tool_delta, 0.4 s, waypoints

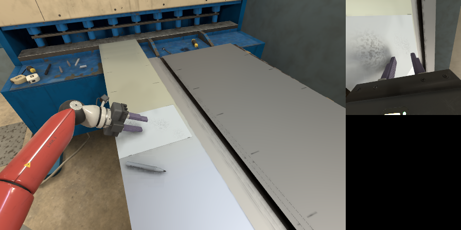R -125 469 476, 80 52 29, 49 -85 18, 39. Camera 506, -1 67 74, 100 2 0

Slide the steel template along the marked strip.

R500492492500500500501
